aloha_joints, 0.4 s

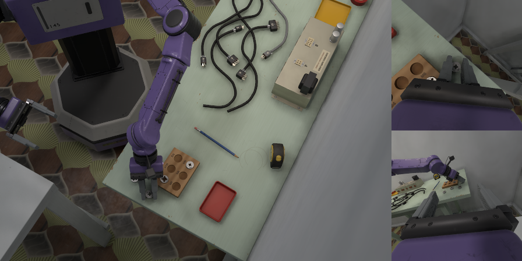R joints 129 84 42 134 97 -6 0, 502 -150 145, 67 74 -7, 73 -67 -14, 94. L joints 106 19 59 66 76 48 30, 739 97 23, 61 -14 -78, -22 -98 0, 24. Torso joints 586. Camera 1107 116 1368, -36 12 -92, 28 96 1
[1.853, 0.324, 1.032, 1.160, 1.335, 0.837, 0.521, 0.25, 2.244, 1.467, 0.741, 2.339, 1.692, -0.105, 0.006, 1.00, 0.586]

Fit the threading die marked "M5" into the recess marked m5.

[1.904, 0.345, 1.036, 1.184, 1.347, 0.884, 0.507, 0.19, 2.245, 1.468, 0.741, 2.339, 1.692, -0.104, 0.005, 1.00, 0.586]
